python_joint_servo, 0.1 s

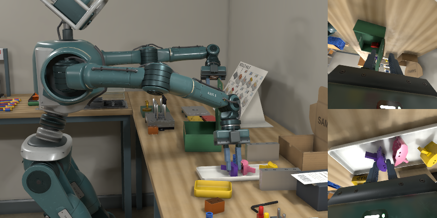R joints 93 32 -117 65 86 -78 123, 579 -321 885, 2 -34 -94, 100 6 0, 23. L joints 91 22 -84 19 124 -98 -95, 629 229 1036, -7 -63 -77, 100 -10 -1, 36. Torso joints 405. Base. Camera 207 -1697 1386, 10 97 -21, 99 -10 0
right.servo_j([1.630, 0.550, -2.049, 1.141, 1.501, -1.364, 2.138])
right.gripper.move(0.023)
left.servo_j([1.583, 0.379, -1.472, 0.329, 2.160, -1.710, -1.650])
left.gripper.move(0.036)
torso.move(0.405)
base.move(0.000, 0.000, 0.000)

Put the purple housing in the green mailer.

right.servo_j([1.645, 0.554, -2.043, 1.152, 1.503, -1.379, 2.139])
right.gripper.move(0.019)
left.servo_j([1.583, 0.380, -1.472, 0.332, 2.160, -1.709, -1.649])
